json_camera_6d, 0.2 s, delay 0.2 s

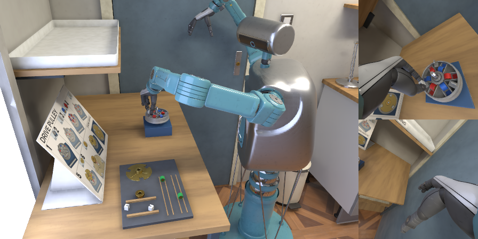R 117 -464 1488, -2 88 48, -98 -12 18, 96, tips 15 -12 123, 21 106 124, 4 106 125. L -136 -42 1254, -1 88 48, 68 36 -64, 2, tips 15 -34 124, 16 -57 125, 6 -45 63. Base. Camera 694, 2 -88 -48
{"right": {"position": [0.117, -0.464, 1.488], "rotation": [-0.212, 0.468, -0.858, -0.977, -0.122, 0.175], "gripper": 0.096, "thumb": [0.015, -0.012, 0.123], "index": [0.021, 0.106, 0.124], "middle": [0.004, 0.106, 0.125]}, "left": {"position": [-0.136, -0.042, 1.254], "rotation": [0.732, -0.322, 0.600, 0.681, 0.358, -0.639], "gripper": 0.002, "thumb": [0.015, -0.034, 0.124], "index": [0.016, -0.057, 0.125], "middle": [0.006, -0.045, 0.063]}, "base": [0.000, 0.000, 0.000]}

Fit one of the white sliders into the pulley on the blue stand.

{"right": {"position": [0.117, -0.464, 1.488], "rotation": [-0.212, 0.468, -0.858, -0.977, -0.122, 0.175], "gripper": 0.096, "thumb": [0.015, -0.012, 0.123], "index": [0.021, 0.106, 0.124], "middle": [0.004, 0.106, 0.125]}, "left": {"position": [-0.136, -0.034, 1.257], "rotation": [0.732, -0.322, 0.600, 0.681, 0.358, -0.639], "gripper": 0.000, "thumb": [0.016, -0.047, 0.120], "index": [0.018, -0.045, 0.121], "middle": [0.006, -0.045, 0.062]}, "base": [0.000, 0.000, 0.000]}
